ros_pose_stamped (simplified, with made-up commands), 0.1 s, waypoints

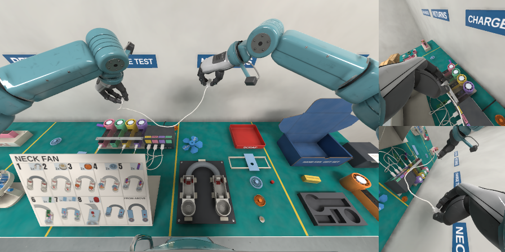R 599 -73 373, 50 1 -87, 19 97 12, 11, tips 16 31 125, 22 58 125, 5 56 125. L 549 257 333, 37 -14 -92, -10 -99 11, 7, tips 15 -35 124, 21 -58 125, 4 -58 125. Base. Head 0 46. Camera 134 0 607, 70 0 -72, 0 -100 0
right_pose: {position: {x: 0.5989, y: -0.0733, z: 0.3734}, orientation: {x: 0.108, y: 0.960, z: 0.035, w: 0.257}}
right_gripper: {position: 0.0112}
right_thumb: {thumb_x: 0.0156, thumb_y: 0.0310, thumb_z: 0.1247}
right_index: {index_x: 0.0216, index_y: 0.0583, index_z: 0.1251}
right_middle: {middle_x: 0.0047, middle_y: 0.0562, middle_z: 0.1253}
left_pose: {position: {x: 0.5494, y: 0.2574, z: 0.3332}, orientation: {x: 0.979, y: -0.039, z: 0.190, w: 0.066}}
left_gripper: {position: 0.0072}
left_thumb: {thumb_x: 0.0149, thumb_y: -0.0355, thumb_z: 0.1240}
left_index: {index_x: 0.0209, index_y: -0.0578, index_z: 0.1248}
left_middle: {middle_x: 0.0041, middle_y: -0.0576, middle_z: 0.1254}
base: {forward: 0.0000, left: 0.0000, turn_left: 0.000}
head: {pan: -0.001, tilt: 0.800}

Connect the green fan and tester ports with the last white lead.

right_pose: {position: {x: 0.6001, y: -0.0736, z: 0.3723}, orientation: {x: 0.112, y: 0.959, z: 0.035, w: 0.260}}
right_gripper: {position: 0.0001}
right_thumb: {thumb_x: 0.0172, thumb_y: 0.0530, thumb_z: 0.1172}
right_index: {index_x: 0.0205, index_y: 0.0458, index_z: 0.1203}
right_middle: {middle_x: 0.0045, middle_y: 0.0466, middle_z: 0.1203}
left_pose: {position: {x: 0.5501, y: 0.2568, z: 0.3328}, orientation: {x: 0.979, y: -0.043, z: 0.189, w: 0.065}}
left_gripper: {position: 0.0000}
left_thumb: {thumb_x: 0.0164, thumb_y: -0.0524, thumb_z: 0.1181}
left_index: {index_x: 0.0208, index_y: -0.0477, index_z: 0.1215}
left_middle: {middle_x: 0.0045, middle_y: -0.0505, middle_z: 0.1219}
base: {forward: 0.0031, left: 0.0237, turn_left: -0.007}
head: {pan: 0.000, tilt: 0.797}
